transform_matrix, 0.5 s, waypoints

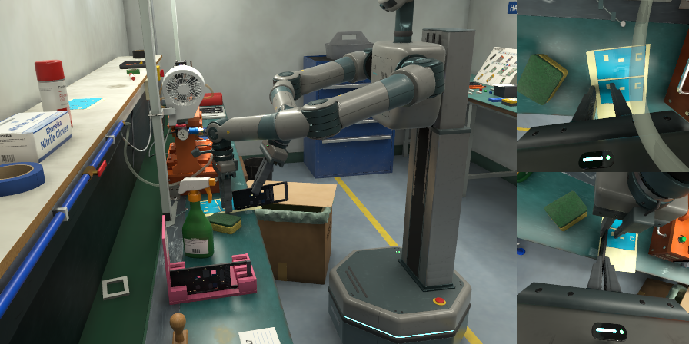R 630 242 73, 42 -7 -90, 12 -98 14, 5. L 728 233 14, -2 2 -100, 19 -98 -2, 35. Base. Camera 784 1659 632, -11 -94 -33, -99 13 -3
right matrix: 0.897 0.120 0.425 0.630 0.167 -0.983 -0.075 0.242 0.408 0.138 -0.902 0.073; gripper: 0.005
left matrix: 0.981 0.194 -0.018 0.728 0.195 -0.981 0.020 0.233 -0.013 -0.023 -1.000 0.014; gripper: 0.035
base: 0.000 0.000 0.000

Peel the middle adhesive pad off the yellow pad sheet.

right matrix: 0.896 0.109 0.431 0.633 0.179 -0.976 -0.124 0.244 0.407 0.188 -0.894 0.067; gripper: 0.000
left matrix: 0.980 0.197 -0.038 0.727 0.198 -0.980 0.024 0.232 -0.032 -0.031 -0.999 0.002
